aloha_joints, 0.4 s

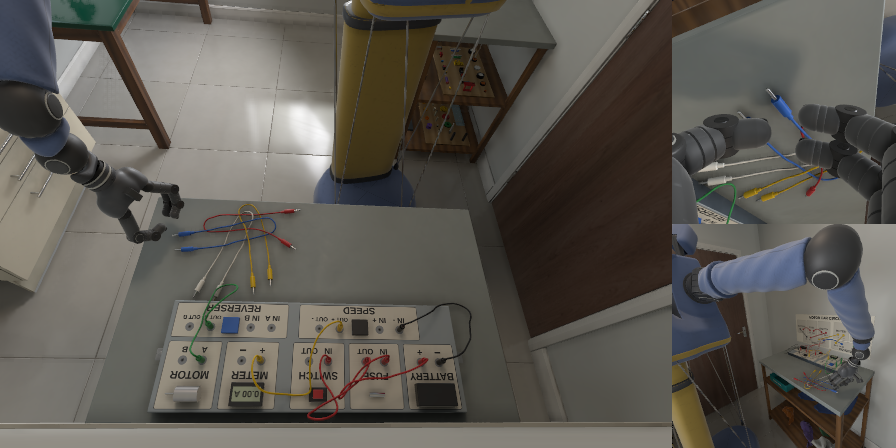R joints 75 90 -111 90 -50 22 -54, 469 -739 59, 6 38 -92, -83 54 17, 19, tips 0 -22 159, 15 20 160, -15 21 160. Torso joints 870. Base. Camera 961 -482 793, -49 17 -86, 21 97 8
[1.314, 1.570, -1.941, 1.573, -0.878, 0.383, -0.949, 0.13, 0.000, -0.022, 0.159, 0.015, 0.020, 0.160, -0.015, 0.021, 0.160, 0.870, 0.000, 0.000, 0.000]

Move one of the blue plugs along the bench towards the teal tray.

[1.268, 1.543, -1.962, 1.549, -0.803, 0.382, -0.942, 0.13, 0.000, -0.022, 0.159, 0.015, 0.020, 0.161, -0.015, 0.021, 0.160, 0.870, 0.000, 0.000, -0.001]
